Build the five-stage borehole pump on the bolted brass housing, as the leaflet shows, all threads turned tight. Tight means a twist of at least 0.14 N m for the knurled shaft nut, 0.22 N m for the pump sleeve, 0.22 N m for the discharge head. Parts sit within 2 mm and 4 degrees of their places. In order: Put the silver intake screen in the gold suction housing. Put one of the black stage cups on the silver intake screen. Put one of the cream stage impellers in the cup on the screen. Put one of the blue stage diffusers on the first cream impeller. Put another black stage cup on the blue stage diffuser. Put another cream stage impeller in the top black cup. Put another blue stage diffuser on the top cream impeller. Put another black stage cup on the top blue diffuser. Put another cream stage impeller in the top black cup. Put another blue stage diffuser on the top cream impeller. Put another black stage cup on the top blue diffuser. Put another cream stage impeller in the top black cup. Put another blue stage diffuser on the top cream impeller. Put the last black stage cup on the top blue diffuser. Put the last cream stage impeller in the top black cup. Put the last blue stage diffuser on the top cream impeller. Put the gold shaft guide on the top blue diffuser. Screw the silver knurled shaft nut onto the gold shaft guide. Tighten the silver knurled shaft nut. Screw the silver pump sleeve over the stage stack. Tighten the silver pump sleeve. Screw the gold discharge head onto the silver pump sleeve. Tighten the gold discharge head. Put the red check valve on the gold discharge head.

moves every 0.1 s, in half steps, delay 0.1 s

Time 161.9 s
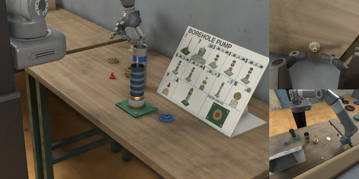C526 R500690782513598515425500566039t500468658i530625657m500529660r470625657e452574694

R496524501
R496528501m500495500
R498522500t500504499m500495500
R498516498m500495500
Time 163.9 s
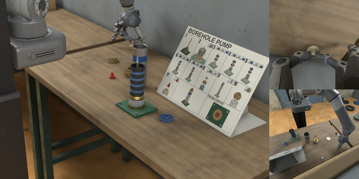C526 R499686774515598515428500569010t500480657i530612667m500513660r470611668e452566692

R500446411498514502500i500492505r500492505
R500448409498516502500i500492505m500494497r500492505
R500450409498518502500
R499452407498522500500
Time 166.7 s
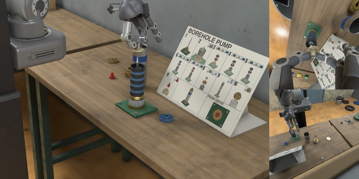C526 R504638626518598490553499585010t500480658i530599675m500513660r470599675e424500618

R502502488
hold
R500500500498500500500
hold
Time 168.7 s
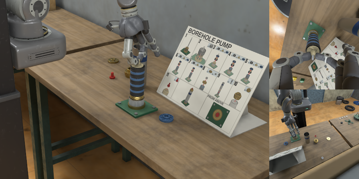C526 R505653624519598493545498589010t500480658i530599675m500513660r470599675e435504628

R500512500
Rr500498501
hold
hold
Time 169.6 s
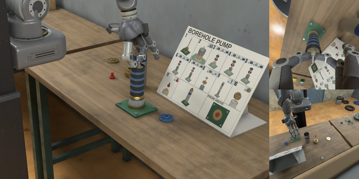C526 R505655624519598492545498589010t500479658i530599675m500513660r470598675e437505630

R504492497498504502500t500496499m500504499
R507486493500510502500t500492500i500507496m500510500r500507496
R513480488503518504500t500488500i500514491m500515500r500516490
R520476481503526504500t500492500i500519487r500517489
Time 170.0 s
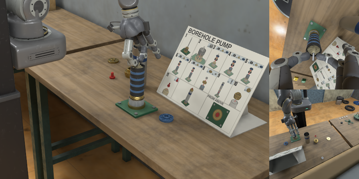C526 R505653623518598490548500588019t500475658i530600674m500518660r470600675e436505630

R527480474503532504500t500495501i500517488
R532486471503536504500t500499500i500512491r500508494
R536496469503536506500i500507494r500506495
R538508469505536505500r500506495
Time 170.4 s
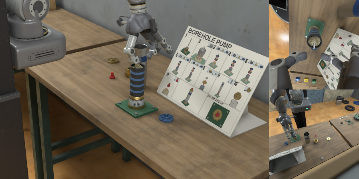C526 R511649618513599489567500574039t500467658i530621660m500530660r470617664e438505630

R540522468505536503500r500505496
R538532471504536501500i500504497r500505496
R535540473504536501500
R533546475504536501500i500503497
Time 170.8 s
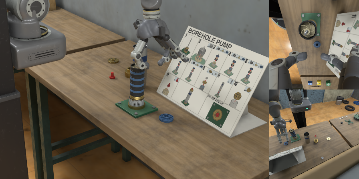C526 R519653611506599490585500552040t500467658i530622660m500530660r470622659e451511634

R529552478504536501500i500501499
R524552481504534499500r500501499
R520550483504534499500
R516550486504536499500
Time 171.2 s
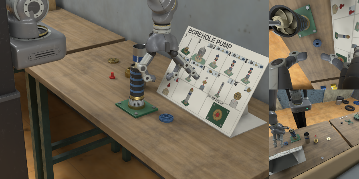C526 R526664607502600491596500526040t500467658i530625657m500530660r470624658e465520637

R514550488506536499500
R513548490506536499500
R511544490504536497500e537536503
R511544492504536497500e533536506
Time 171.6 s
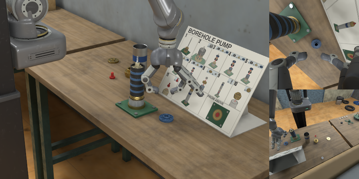C526 R529675604499600495600501498040t500467658i530625657m500530660r470625657e475529637

R509544495504536497500
R507544495506534499500
R506540497506530497500
R504536497504526497500
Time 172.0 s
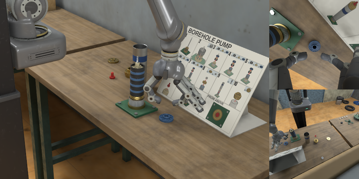C526 R531685602499600498596500471040t500467658i530625657m500530660r470625657e483537637

R502526500502518498500
R502518500500512500500
R502508500
hold
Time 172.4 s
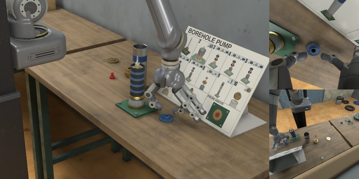C526 R532692602500600500590500456040t500467658i530625657m500530660r470625657e487542637

hold
hold
hold
R498510502t500505500m500495500
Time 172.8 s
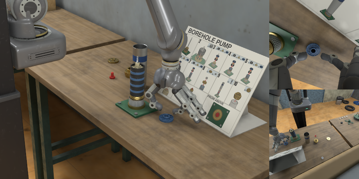C526 R532692602500600500590500456040t500467658i530625657m500530660r470625657e487542637

R498520502
R498524502t500505500m500495500
R500520502t500503500m500495500
R498514502t500503500m500495500
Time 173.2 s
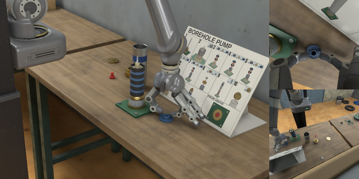C526 R532696603499600500590500456030t500472658i530625657m500525660r470625657e488545636

R500508500m500495500
R500502500t500503500m500495500
R500500500t500504500m500495500
Rt500504500m500495500
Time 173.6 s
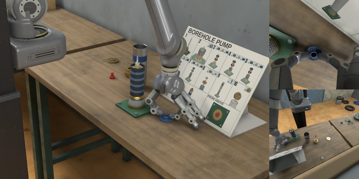C526 R532698603500600500590500456022t500475658i530625657m500519660r470625657e489546636

Rt500504500m500495500
Rt500504500m500495500
Rt500501499i500499501m500498499r500499501
Rt500502498i500493506m500495497r500495505
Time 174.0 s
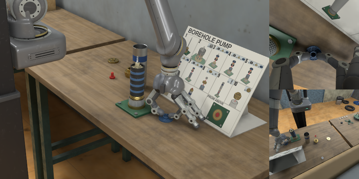C526 R532698603500600500590500456016t500477659i530625657m500516661r470625657e489546636

Rr500493506
R500500500t500504498i500493506m500494497r500492507
R500488500t500505498i500492506m500493497r500493505
R500474498i500492506r500494504
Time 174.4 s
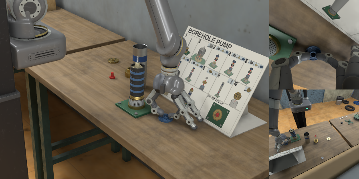C526 R532697603499600500590500456016t500477658i530618663m500516660r470616665e489546636

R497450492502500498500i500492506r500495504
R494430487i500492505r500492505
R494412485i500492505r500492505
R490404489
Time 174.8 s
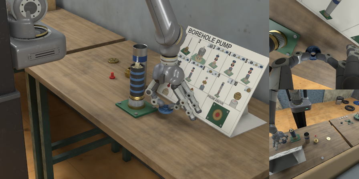C526 R531685601501600501590499456015t500477658i530608670m500516660r470608670e484538635

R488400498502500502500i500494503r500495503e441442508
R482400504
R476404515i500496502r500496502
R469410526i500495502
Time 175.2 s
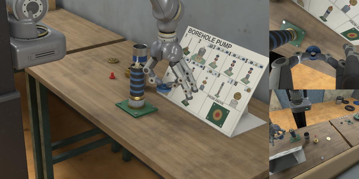C526 R528663601501600502590500456015t500477658i530601674m500516660r470602673e471524636

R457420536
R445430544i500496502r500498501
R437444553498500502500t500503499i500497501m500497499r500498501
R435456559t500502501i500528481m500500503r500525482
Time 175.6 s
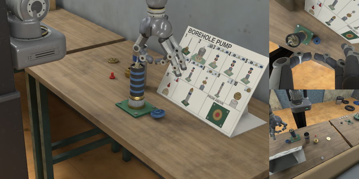C526 R517646609501600502590499456005t500481656i530596676m500509657r470599675e451512636

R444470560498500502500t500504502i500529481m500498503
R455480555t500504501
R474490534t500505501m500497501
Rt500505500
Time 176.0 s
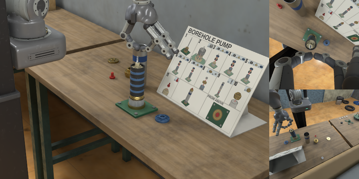C526 R506640621501600501590499456000t500485658i530623658m500508660r470623658e434504632

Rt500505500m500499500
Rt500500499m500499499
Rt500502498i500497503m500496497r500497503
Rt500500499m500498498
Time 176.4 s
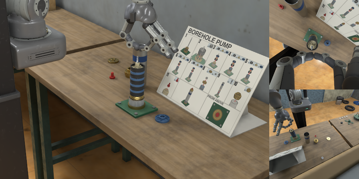C526 R505640622500600501590500456000t500487658i530624657m500508661r470624657e433504632

Rt500493501i500498501m500507500r500499501
Rt500484502i500501499m500519500r500502499
Rt500481501i500503497m500522500
hold
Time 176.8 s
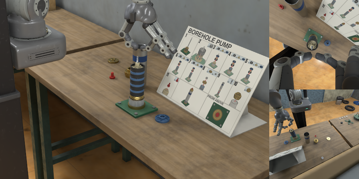C526 R505640622500600501590500456016t500479659i530620661m500518660r470624658e433504632

hold
Ri500505496
hold
Rt500499499i500503497
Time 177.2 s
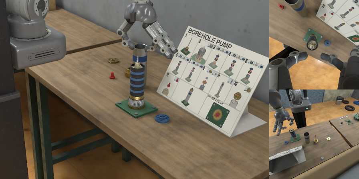C526 R505640622500600501590500456039t500468659i530623659m500530660r470624657e433504632

hold
hold
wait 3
R503490495
R510480486500498500500
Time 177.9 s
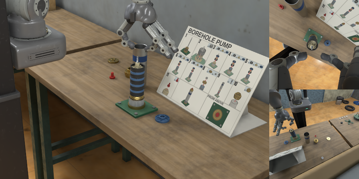C526 R505639621500600501590500456040t500467657i530625657m500530660r470624657e433504632

R524488468500494500500
R536506453500492500500
R543536444500490500500e569530531
R542562442500490500500
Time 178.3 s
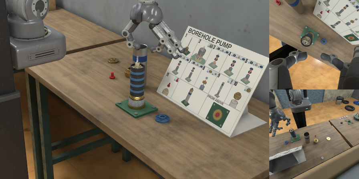C526 R512639614500600501592500460040t500467657i530625657m500530660r470624657e437505632

R537582448500490500500
R533592459500490498500
R528600472500492498500
R528602482498494498500
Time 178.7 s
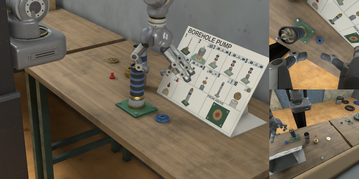C526 R520657603499600501595501468040t500467657i530625657m500530660r470624657e458516636

R527604490498494498500
R528602496
R522594499499498496500
R518582502499498496500e552554493
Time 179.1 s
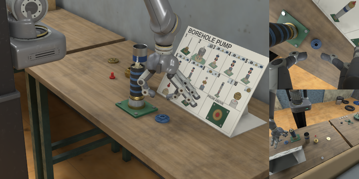C526 R526680601499600500596501471040t500467657i530625657m500530660r470624657e477530636

R510558503500498498500
R505536503
R502516502
hold
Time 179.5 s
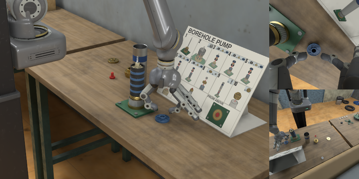C526 R528692601499600500596500472040t500467657i530625657m500530660r470624657e485540635

hold
hold
hold
R498510500t500506500m500495500
R498520500
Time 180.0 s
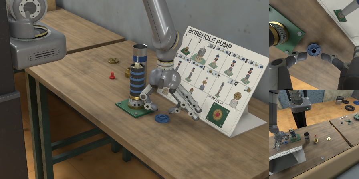C526 R528692602500600500596500472040t500467657i530625657m500530660r470624657e486540634

R500524500m500495500
R502520500t500503500m500495500
R500514500t500502500m500495500
R500508500t500502500m500495500
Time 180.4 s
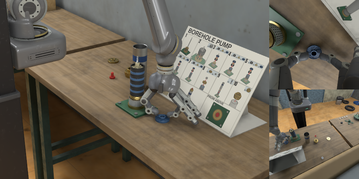C526 R528697602500600500596500472029t500473658i530625657m500525660r470624657e488543633

Rt500503500m500495500
Rt500504500m500495500
Rt500504500m500495500
Rt500504500m500495500
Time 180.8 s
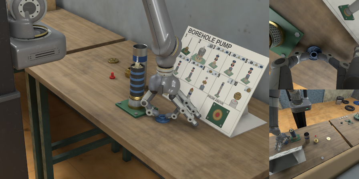C526 R528698602500600500596500472020t500475658i530625657m500519660r470624657e489543633

Rt500504500m500495500
Rt500500499i500499501m500498499
Rt500502498i500495505m500495497r500496503
Rt500503497i500493506m500494496r500493506
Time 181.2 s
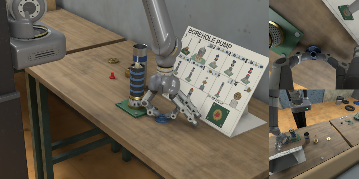C526 R528697602500600500596500472016t500477659i530625657m500516661r470624657e489543633

R500498500t500505498i500493506m500493497r500493506
R500488500i500492506r500492506
R498470498i500492506r500492506
R495442495i500492506r500492506
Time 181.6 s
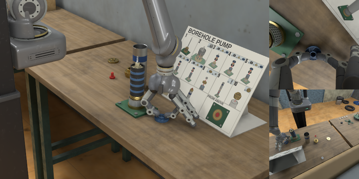C526 R528697602500600500596500472016t500477658i530617664m500516660r470617664e488543633

R491418493i500492505r500492505
R485402494i500492505r500492505
R478396499
R477396509i500493504r500493504
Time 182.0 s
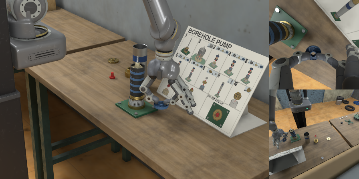C526 R526680600501600500596499472016t500477658i530607671m500516661r470607671e478531634

R474396520e419440515
R470400530500500502500e411444514
R465408541i500497501r500497501e406446507
R457420554e403450501
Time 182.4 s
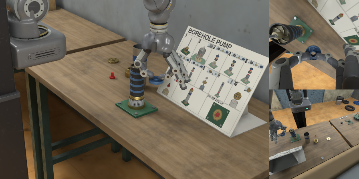C526 R520657604501600500596499472016t500477658i530600674m500516661r470600674e459516636

R448430564i500497501r500497501e404456493
R448448564i500496501r500496501
R451466557
R463482541
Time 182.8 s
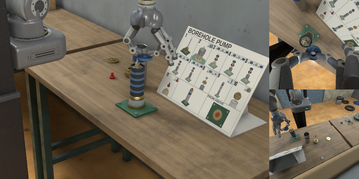C526 R510641617501600500596499472016t500477658i530597675m500516661r470596675e438506634

R478492527
R490498514
hold
hold
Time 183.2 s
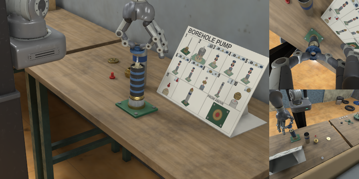C526 R504639623501600500596499472016t500477658i530594676m500516661r470594676e431503631

hold
hold
R502508500
R504520499
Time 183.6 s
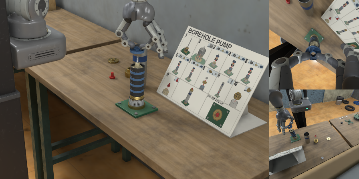C526 R504639623500600500596500472016t500477658i530594676m500516661r470594676e431503631

R504536499
R502546500
R500542500
R500532500
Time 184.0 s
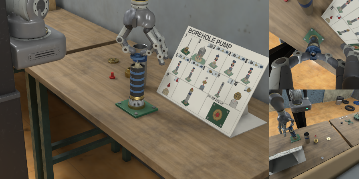C526 R505646623500600500596500472016t500477658i530594676m500516661r470594676e437506636

R500524500
R500520500
R500512500
hold
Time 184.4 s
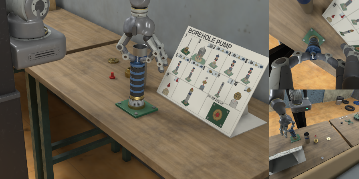C526 R505652623500600500596500472016t500477658i530594676m500516661r470594676e442509639

hold
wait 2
Rt500502499m500496498
R500498500t500499500m500499500
R500496500t500498500m500502500
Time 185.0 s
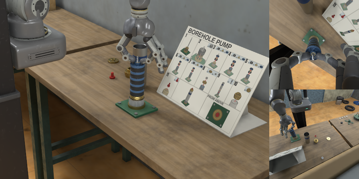C526 R505653623500600500596500472016t500477659i530594676m500516661r470594676e442509639

R500496502t500497500m500503500
R499492506t500495500i500506498m500508500r500506498
R497486519t500491500i500518491m500513500r500518491
R490482544t500494500i500520489r500520489
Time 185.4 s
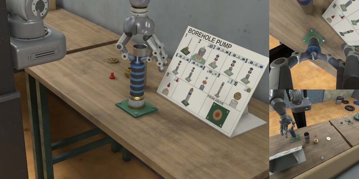C526 R504651624500600500596500472024t500473659i530598675m500521661r470598675e441508639

R485480569t500496499i500518489r500518489
R482482589i500513490m500502499r500514490
R481486599i500509492r500510492e464500529
R482490601i500506494
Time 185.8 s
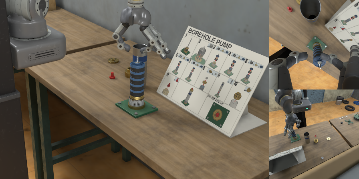C526 R501647641500600500596500472038t500468657i530619662m500529660r470621661e433507640

R480492602r500503497
R481492599500500500500i500503498
R483494599
R484498603r500503497
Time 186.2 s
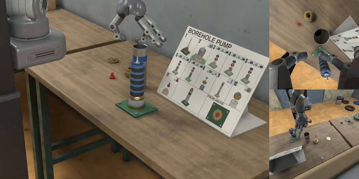C526 R497645663500600499596499472038t500468657i530625656m500529660r470622660e427508648

R484504603r500504496
R486512601
R487522599r500505496
R487536593e495542563
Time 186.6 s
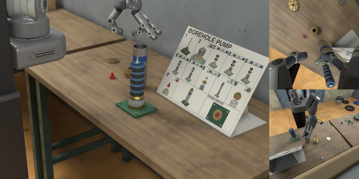C526 R493647686500600499596499472038t500468657i530625657m500529660r470622660e423513658

R484550587r500503497
R481558583
R480562577
R478566576
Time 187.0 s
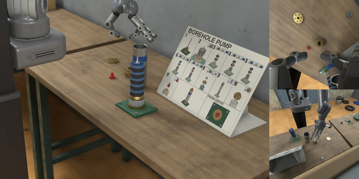C526 R489659706500600499596500472038t500468657i530625657m500529660r470625657e422523672

R476566574
R476566572
R476566572
R474566572
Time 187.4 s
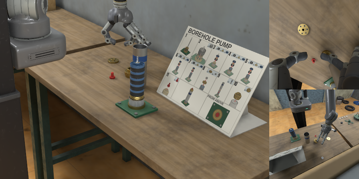C526 R484673722500600499596500472038t500468657i530625657m500529660r470625657e422535684

R471566571
R476560562
R481550549
R488536532
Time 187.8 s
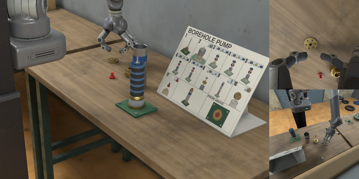C526 R478687737500600499596500472038t500468657i530625657m500529660r470625657e420549694

R492524517
R497510506
hold
hold
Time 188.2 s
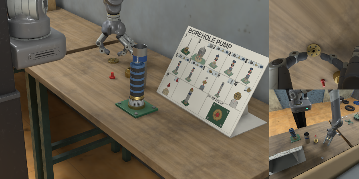C526 R476692741500600499596500472038t500468657i530625657m500529660r470625657e420555697

hold
hold
R500510500t500505500m500495500
R500520500
R500524500t500505500
